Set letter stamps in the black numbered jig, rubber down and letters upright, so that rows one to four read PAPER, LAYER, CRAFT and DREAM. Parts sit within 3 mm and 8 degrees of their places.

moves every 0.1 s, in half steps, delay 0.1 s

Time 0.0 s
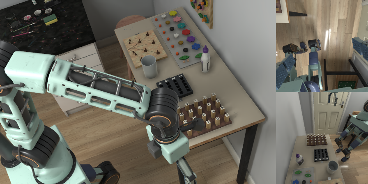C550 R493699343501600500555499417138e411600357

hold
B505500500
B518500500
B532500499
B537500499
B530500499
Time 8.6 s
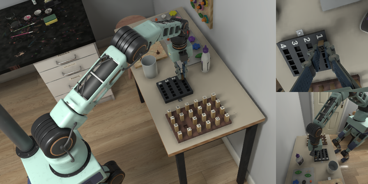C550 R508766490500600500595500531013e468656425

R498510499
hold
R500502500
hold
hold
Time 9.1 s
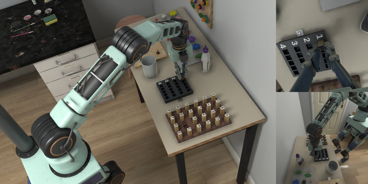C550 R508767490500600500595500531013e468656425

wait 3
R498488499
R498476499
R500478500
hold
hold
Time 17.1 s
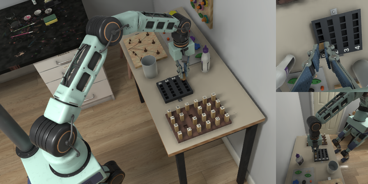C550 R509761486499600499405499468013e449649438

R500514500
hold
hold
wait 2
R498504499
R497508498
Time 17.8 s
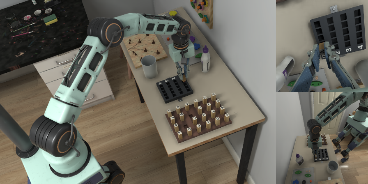C550 R509763487500600500405500469013e449651439

R497510498
R498510499
R500512500
R502512501
R502512501
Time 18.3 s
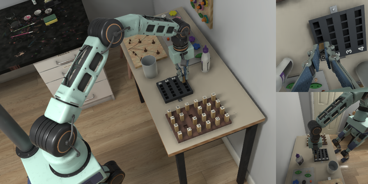C550 R509766486500600499405500469013e449652439

R500510500
hold
hold
R499500502500502500510
R499500502500502500509
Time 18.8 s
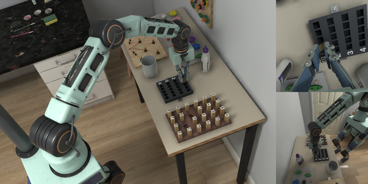C550 R509767486500600500405500469013e450654440

R500500500
hold
hold
R500500500
hold
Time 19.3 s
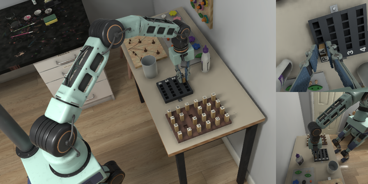C550 R509768486500600500405500470022e450654440

hold
R500488500
R500476500
R500464500
R498460496
R494464484
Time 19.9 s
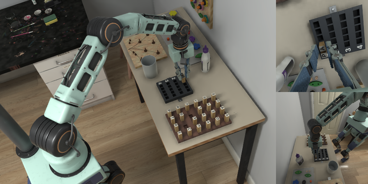C550 R509762486500600500405500470022e449651439

R487478466
R476490437
R464496412
R456498392
R450498378
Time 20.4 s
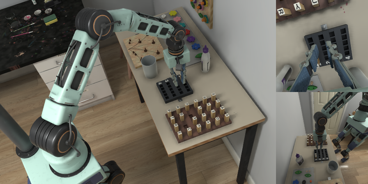C550 R504758474500600500405500469022e445638433

R450498378
R454500388499498502500
R463506413
R476510440499500502500
R487520469
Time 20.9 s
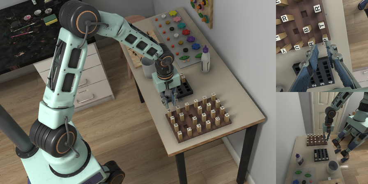C550 R491758443501600501405501469022e440621419

R495528487
R498534496
R500534500
R500528500
R500518500
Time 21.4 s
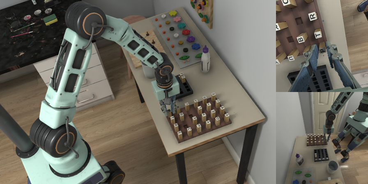C550 R490765440500600500405500469022e444624420

R500508500
hold
hold
R500500500500500500485
hold
hold
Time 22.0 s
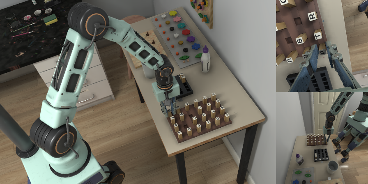C550 R490768440500600500405500469021e445625421

hold
hold
hold
R500498500
R500484500
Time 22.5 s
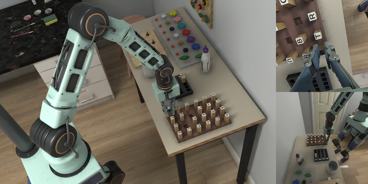C550 R490768440500600500405500469013e445625421

R501468503
R505452511e481476485
R515442525
R527448553
R539460581
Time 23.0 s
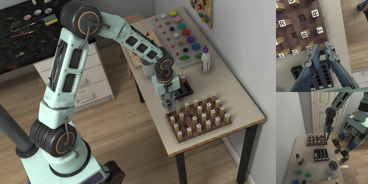C550 R491758442500600500405500469013e441621418

R550482603
R559498616
R559516616
R552528604
R539538578
